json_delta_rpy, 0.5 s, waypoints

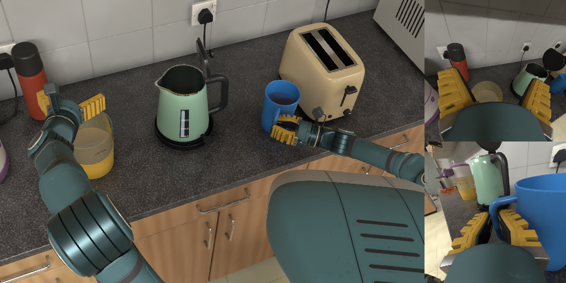R 680 -137 89, 38 93 0, 93 -38 0, 9. L 586 393 351, 96 -13 -26, -14 -99 0, 87. Camera -215 230 1219, 60 -12 -79, -12 -99 7

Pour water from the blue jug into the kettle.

{"right": {"position": {"x": -10.1, "y": -1.0, "z": 22.7}, "rotation": {"roll": -2.2, "pitch": -6.0, "yaw": 0.1}, "grip": 0.04}, "left": {"position": {"x": 0.7, "y": 0.9, "z": -0.8}, "rotation": {"roll": 0.3, "pitch": 0.1, "yaw": -0.7}}}
